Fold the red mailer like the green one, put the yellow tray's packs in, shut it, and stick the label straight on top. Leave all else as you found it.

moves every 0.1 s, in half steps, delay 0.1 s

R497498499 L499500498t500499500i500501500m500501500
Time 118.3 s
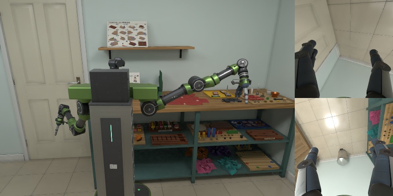C517 R667607589500600500503500600126t500425646i512574647m488574647e587582599 L279721712467588535490533406126t500575645i512426647m488426647e351690645

L501500472503502503500t500491500i500509500m500509500
L504500433505506509500t500488500i500512500m500512500
L507502394508506510500t500489500i500511500m500511500
R499498496 L509500374506506511500t500489500i500511500m500511500
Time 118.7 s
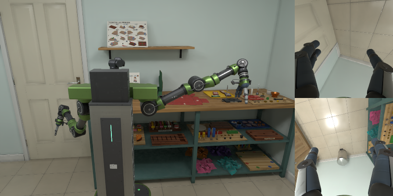C517 R667607590500600500503500600126t500425646i512574647m488574647e587582599 L280721707465586536488534407113t500565646i512436647m488436647e353693642

L510500365505504509500t500489500i500511500m500511500
L510500365503504508500t500489500i500511500m500511500
Re498496501 L509502363500502506500t500489500i500511500m500511500
L509502363t500489500i500511500m500511500
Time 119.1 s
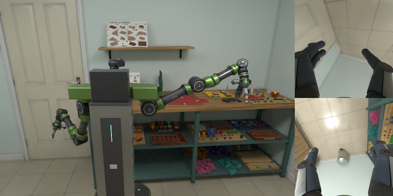C517 R667607589500600500503500600126t500425646i512574647m488574647e587583599 L281721687462583540484537408087t500553646i512448647m488448647e360703627

L509502363496500501500t500489500i500511500m500511500
L509500363t500489500i500511500m500511500
L510500365496498499500t500489500i500512500m500512500
L510500365495498498500t500488500i500512500m500512500
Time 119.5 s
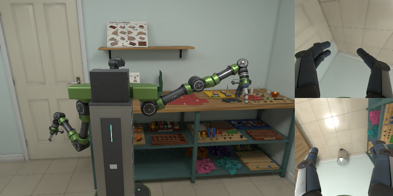C517 R667607589500600500503500600126t500425646i512574647m488574647e587582599 L283721666461583539483535408061t500540646i512461647m488461647e366709615

L510502365497496497500t500488500i500512500m500512500
L509502363496496495500t500487500i500513500m500513500
L508502389i500509500m500509500
L503500429t500490497i500508498m500508498
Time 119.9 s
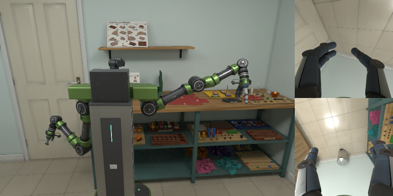C517 R667607589500600500503500600126t500425646i512574647m488574647e587582599 L285721645462585537485534407033t500525646i512476647m488476647e372712606

Lt500496500i500504500m500504500
Lt500491497i500507498m500507498
Lt500484494i500513496m500513496
Lt500497499i500502499m500502499
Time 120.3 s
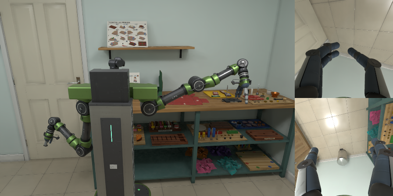C517 R667607589500600500503500600126t500425646i512574647m488574647e587582599 L285721639462585536486534407016t500516644i512483646m488483646e375713603

Lt500506503i500497502m500497502
Lt500510504
hold
L497502499
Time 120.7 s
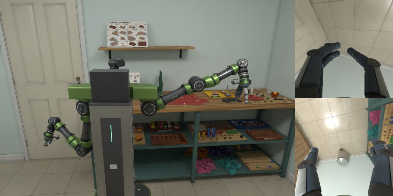C517 R667607589500600500503500600126t500425646i512574647m488574647e587582599 L285721639462585536486533407018t500518645i512483647m488483647e374713603

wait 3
L499500498
R497492499e498492501 L499494498
R497482497e498484501 L499484498e498486501
R497468497e500470500 L497472499e498472501
R497456497e500458500 L497460499e498458501
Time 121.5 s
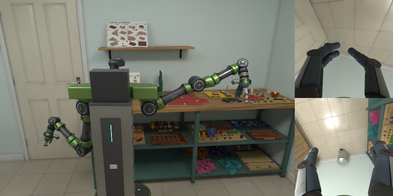C517 R667606589500600500503500600126t500425646i512574647m488574647e587581599 L285720639462585536486533407019t500519645i512483647m488483647e374712603

R497444499e502454499 L497448499e496448501
R497432499e504452501 L499436498e494442502
R497426499e504450501 L499428498e492438503
R499428498e503444501 L499430498e494436502
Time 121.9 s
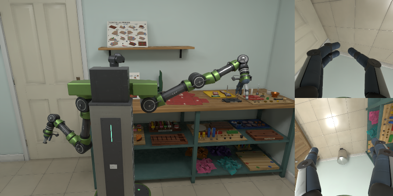C517 R667599589500600500503500600126t500425646i512574647m488574647e587575599 L285713639462585536486533407019t500519645i512483647m488483647e374705603

R499430498e500440500 L497432499e496436501
R499434498e500438500 L497438499e498436501
R499432498e500436500 L497436499e496436501
R499434498e500436500 L499436498e498436501
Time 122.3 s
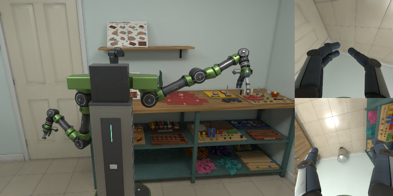C517 R667588589501600500503500600126t500425646i512574647m488574647e588566599 L285702639462585536486533407019t500519645i512483647m488483647e374695604

R499434498e500436500 L499436498e498436501
R499434498e500436500 L499436498e498438501
R497434499e500436500 L497438499e498438501
R497432499e500436500 L497436499e496436501
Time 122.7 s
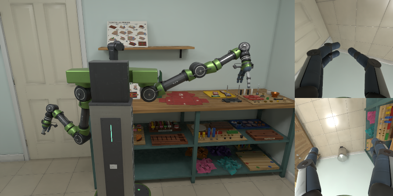C517 R667578589501600500503500600126t500425646i512574647m488574647e588556599 L285692638462585536486533407019t500519645i512483647m488483647e374685604

R497432497e500436500 L497438499e498436501
R499432496e500436500 L499436498e498436501
R499434496e500436500 L499438498e498438501
R499432498e500436500 L499436498e498436501
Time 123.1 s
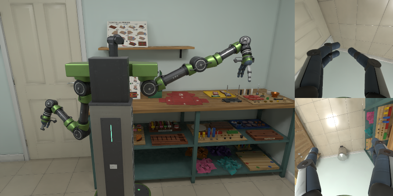C517 R667568589500600500503500600126t500425646i512574647m488574647e588546599 L285682638462585536486533407019t500519645i512483647m488483647e373675604

R499434498e500436500 L497438499e498436501
R499432498e500436500 L497436499e498436501
R497436499e500436500 L497440499e498438501
R497444499e497432499 L497446499e504438499
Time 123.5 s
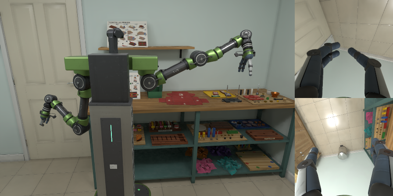C517 R667558589501600500503500600126t500425646i512574647m488574647e588536599 L285672638462585536486533407019t500519645i512483647m488483647e374665604

R497456499e496436499 L499458498e506448498
R499468498e496452499 L499472498e504462499
Re496476499
hold
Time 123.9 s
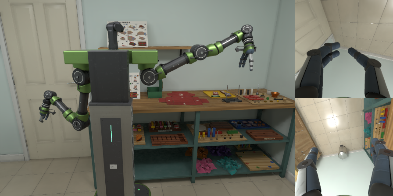C517 R667551589500600500503500600126t500425646i512574647m488574647e587526599 L285665638462585536486533407019t500519645i512483647m488483647e374657603

hold
hold
L497498499
R495490498e498492501 L497492499
R495480498e497482499 L497482499e496484501
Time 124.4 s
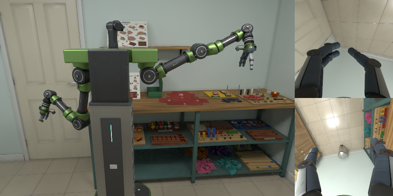C517 R667550590500600500503500600126t500425646i512574647m488574647e587525599 L285664638462585536486533407019t500519645i512483647m488483647e375656603

R497468497e497466499 L497470499e498470501
R497454497e500456500 L497458499e498456501
R497442497e504454499 L499446498e498446501
R497430497e504452501 L499434498e494440502
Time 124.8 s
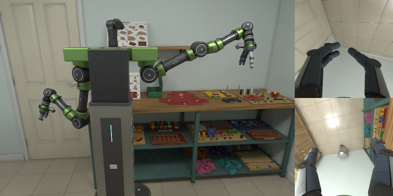C517 R667546590500600500503500600126t500425646i512574647m488574647e587521599 L285660639462585536486533407019t500519645i512483647m488483647e374652603

R497426497e504448501 L499428498e492438503
R497428499e502442499 L497430499e494436502
R497428499e500438500 L497432499e494436502
R497432499e500436500 L497436499e496436501
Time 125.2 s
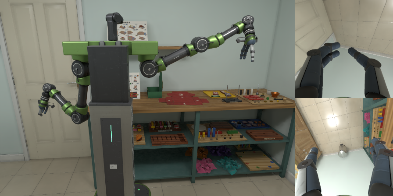C517 R667535589500600500503500600126t500425646i512574647m488574647e588513599 L285649639462585536486533407019t500519645i512483647m488483647e374643604

R499434496e500436500 L497436499e498436501
R499436496e500436500 L497438499e498438501
R499432496e500436500 L497434499e498436501
R499432498e500436500 L499434498e498436501
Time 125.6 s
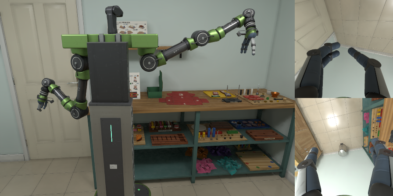C517 R667525589501600500503500600126t500425646i512574647m488574647e588503599 L285639639462585536486533407019t500519645i512483647m488483647e374633604

R497432499e500436500 L499436498e498436501
R497434499e500436500 L497438497e498438501
R497432499e500436500 L497438497e498436501
R497432497e500436500 L497436497e498436501
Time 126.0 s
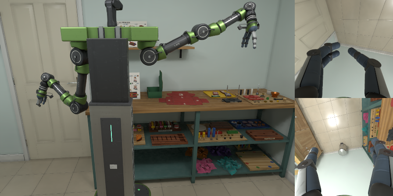C517 R667515589501600500503500600126t500425646i512574647m488574647e588493599 L285629639462585536486533407019t500519645i512483647m488483647e373623604

R499432496e500436500 L497436499e498436501
R499434496e500436500 L499438498e498438501
R499434496e500436500 L499438498e498438501
R497434499e500436500 L499436498e498438501
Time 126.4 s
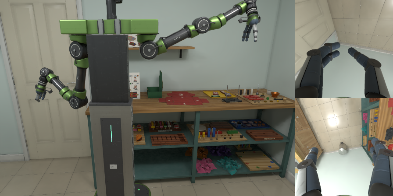C517 R667505589501600500503500600126t500425646i512574647m488574647e588483599 L285619639462585536486533407019t500519645i512483647m488483647e373613604

R497438499e500436500 L497440499e500438500
R497444499e497430499 L497446499e504438499
R497456497e496436499 L497460499e504448499
R497468497e496454499 L497474499e504464499
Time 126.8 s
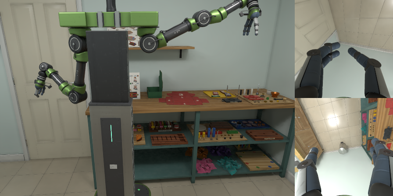C517 R667496590500600500503500600126t500425646i512574647m488574647e588473599 L285610639462585536486533407019t500519645i512483647m488483647e374603604

hold
hold
hold
hold
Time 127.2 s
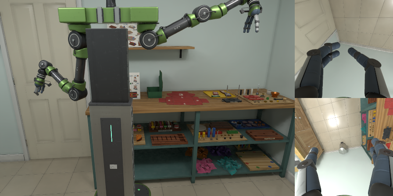C517 R667492589500600500503500600126t500425646i512574647m488574647e587467599 L285607639462585536486533407019t500519645i512483647m488483647e374598603

L497498497
R497496499
R499498503499498498500
R503500509497498497500
R506502517494496496500e506514517 L499500498
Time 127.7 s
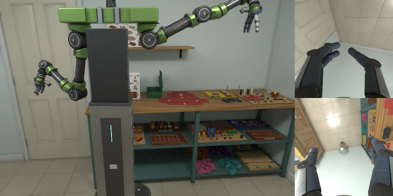C517 R667492590500600500503500600126t500425646i512574647m488574647e587468600 L285606639462585536486533407019t500519645i512483647m488483647e374598603

R509504525492494494500e511526526
R509506533489494493500e513534531
R511504543487492492500e514540540
R511506551484492491500e511546545
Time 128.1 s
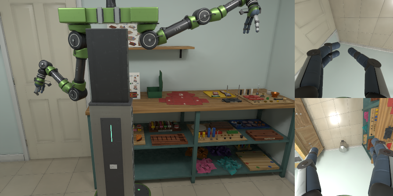C517 R669493594503600495500505600126t500425646i512574647m488574647e588471603 L285606639462585536486533407019t500519645i512483647m488483647e374598603

R512506557484490491500e507552550
R510510566482490490500e506560555
R507510574481488488500e503566563
R501512582478488485500
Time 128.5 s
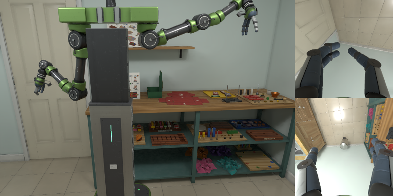C517 R671494603509599486496514599126t500425646i512574647m488574647e590478610 L285606639462585536486533407019t500519645i512483647m488483647e374598603

R493512589477488483500
R485512596477488483500
R474514600476488481500
R462514604476488479500
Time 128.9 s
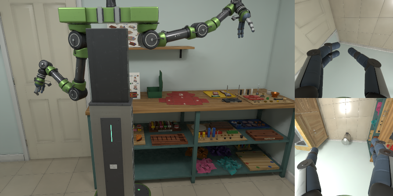C517 R671497617519595475491527596126t500425646i512574647m488574647e590491621 L285606639462585536486533407019t500519645i512483647m488483647e375598603

R448516607477488476500
R434518608477490476500
R417520607479492476500
R400522603479494476500
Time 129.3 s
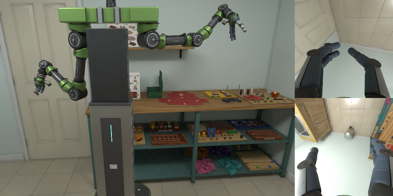C517 R664499634532588465489540591126t500425646i512574647m488574647e585507635 L285606639462585536486533407019t500519645i512483647m488483647e375598603

R383526596480494473500
R378538587482496468500
R386556574484496461500
R409574561489496455500
